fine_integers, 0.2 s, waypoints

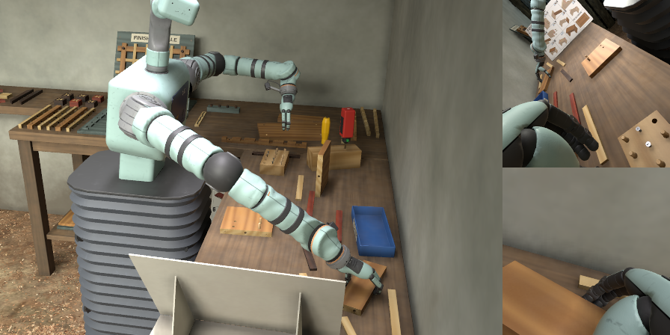R 666 -323 16, 15 40 -90, 94 -34 0, 60, tips 13 2 105, 18 74 105, 4 74 105. L 388 415 163, 0 -2 -100, -17 98 -2, 19, tips 13 -23 105, 17 -55 106, 4 -55 105. Base. Camera 549 -1581 893, -13 90 -41, 99 15 2
66613,-32300,1588,-23260,-16327,-5250,5969,1285,180,10485,1786,7384,10520,387,7436,10486,38758,41547,16257,-2701,31270,-330,1852,1269,-2344,10493,1746,-5458,10561,350,-5455,10549,0,0,0

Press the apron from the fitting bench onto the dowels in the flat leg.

66593,-32309,1589,-23302,-16328,-5155,4519,1362,2233,10395,1755,6111,10445,382,6582,10404,38705,41606,16295,-2700,31269,-332,1835,1258,-2377,10486,1745,-5460,10487,352,-5448,10552,2,-5,-2
